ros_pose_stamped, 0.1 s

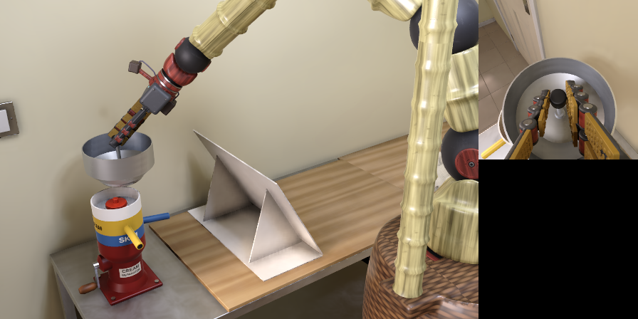R 662 498 1152, 32 63 -71, 89 -45 1, 23. Camera -569 737 1656, 82 -37 -43, -43 -90 -3
pose: {position: {x: 0.6616, y: 0.4978, z: 1.1523}, orientation: {x: -0.786, y: -0.487, z: -0.325, w: 0.197}}
gripper: {position: 0.0228}

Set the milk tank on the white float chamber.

pose: {position: {x: 0.6213, y: 0.5180, z: 1.1516}, orientation: {x: -0.787, y: -0.487, z: -0.321, w: 0.200}}
gripper: {position: 0.0001}
